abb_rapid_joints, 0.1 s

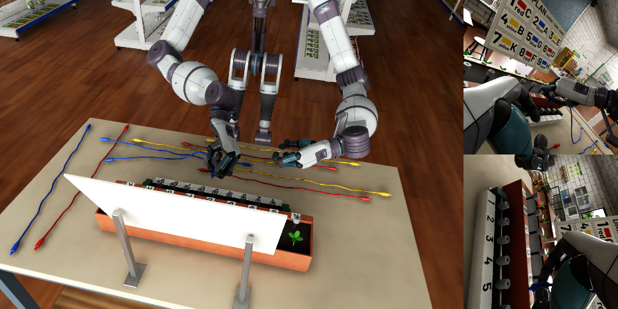R joints 62 18 -56 81 12 -57 -1, 887 -2 132, 52 -37 -77, 68 73 11, 1, tips 23 38 133, 28 64 135, 9 56 79. L joints 44 31 -20 71 106 -67 2, 755 183 159, -30 -89 -34, -95 32 0, 13, tips 24 -35 133, 26 -82 135, 9 -55 93. Torso joints 552. Base. Camera 1590 176 861, -74 -13 -66, -20 98 4
T_ROB_R: MoveAbsJ [62.0,17.7,-56.4,81.2,11.5,-56.8,-1.4], vmax, fine, tool0;
T_ROB_R: g_MoveTo 1.4;
T_ROB_R: Set_thumb [23.3,38.2,133.3];
T_ROB_R: Set_index [28.1,64.3,134.9];
T_ROB_R: Set_middle [8.6,55.8,79.4];
T_ROB_L: MoveAbsJ [43.7,31.3,-19.8,71.4,106.2,-66.8,2.4], vmax, fine, tool0;
T_ROB_L: g_MoveTo 12.9;
T_ROB_L: Set_thumb [24.4,-34.9,133.5];
T_ROB_L: Set_index [25.8,-81.7,135.2];
T_ROB_L: Set_middle [8.6,-54.6,92.9];
Set_torso [551.6];
Set_base [0.0,0.0,0.0];

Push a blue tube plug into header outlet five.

T_ROB_R: MoveAbsJ [60.9,16.7,-56.6,78.0,9.3,-53.6,-0.7], vmax, fine, tool0;
T_ROB_R: g_MoveTo 0.0;
T_ROB_R: Set_thumb [25.9,54.7,126.0];
T_ROB_R: Set_index [31.1,49.3,125.8];
T_ROB_R: Set_middle [8.6,55.3,79.3];
T_ROB_L: MoveAbsJ [46.3,32.5,-20.3,66.5,105.1,-70.2,-1.6], vmax, fine, tool0;
T_ROB_L: Set_thumb [24.3,-34.4,133.4];
T_ROB_L: Set_index [25.7,-81.9,135.6];
T_ROB_L: Set_middle [8.6,-54.6,92.5];
Set_base [-0.1,0.1,0.0];
